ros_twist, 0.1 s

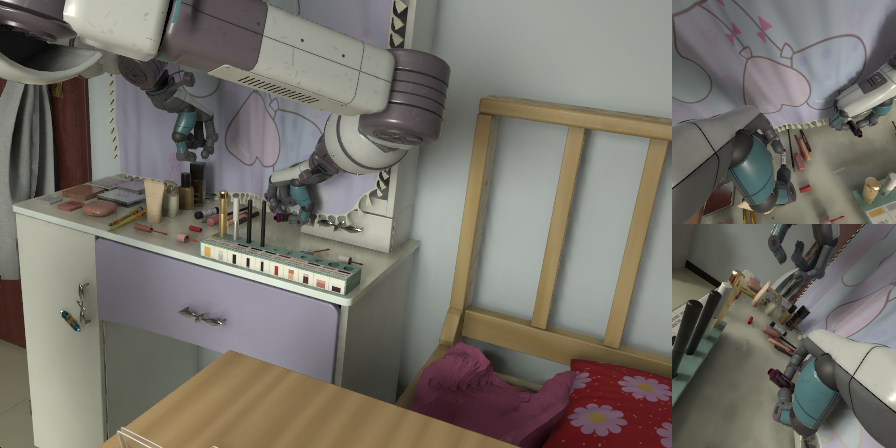R 778 -67 45, 16 12 -98, 18 97 15, 6, tips 25 39 132, 27 75 135, 9 56 79. L 676 110 167, 1 -13 -99, -99 -15 1, 14, tips 24 -34 133, 26 -83 136, 9 -54 93. Base. Camera -440 -879 551, 82 46 -33, 51 -86 8

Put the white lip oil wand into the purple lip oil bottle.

right_twist: {linear: {x: -0.040, y: -0.127, z: 0.035}, angular: {x: 0.27, y: 0.47, z: -0.41}}
right_gripper: {position: 0.000}
right_thumb: {thumb_x: 0.000, thumb_y: -0.010, thumb_z: 0.011}
right_index: {index_x: 0.000, index_y: 0.000, index_z: 0.000}
right_middle: {middle_x: 0.000, middle_y: 0.000, middle_z: -0.012}
left_twist: {linear: {x: 0.012, y: -0.094, z: -0.029}, angular: {x: 0.00, y: 0.00, z: 0.00}}
left_gripper: {position: 0.014}
left_thumb: {thumb_x: 0.000, thumb_y: 0.000, thumb_z: 0.000}
left_index: {index_x: 0.000, index_y: 0.000, index_z: 0.000}
left_middle: {middle_x: 0.000, middle_y: 0.000, middle_z: 0.000}
cmd_vel: {linear: {x: 0.000, y: 0.000}, angular: {z: 0.00}}
